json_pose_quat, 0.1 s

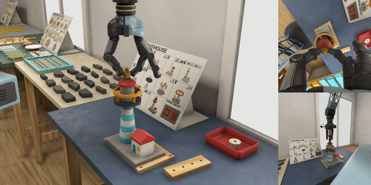R 464 -273 284, 1 0 -100, 62 -78 0, 19, tips 0 -22 175, 30 95 176, 0 20 178, -30 95 176. Camera -281 -840 576, 76 53 -37, 57 -82 0
{"arm": {"position": [0.464, -0.273, 0.284], "rotation": [0.000, -0.944, -0.329, -0.005], "gripper": 0.019, "thumb": [0.000, -0.022, 0.175], "index": [0.030, 0.095, 0.176], "middle": [0.000, 0.020, 0.178], "ring": [-0.030, 0.095, 0.176]}}

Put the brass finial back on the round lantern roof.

{"arm": {"position": [0.462, -0.275, 0.282], "rotation": [0.004, -0.992, -0.123, -0.002], "gripper": 0.004, "thumb": [0.000, -0.003, 0.167], "middle": [0.000, -0.011, 0.164], "ring": [-0.030, 0.096, 0.176]}}
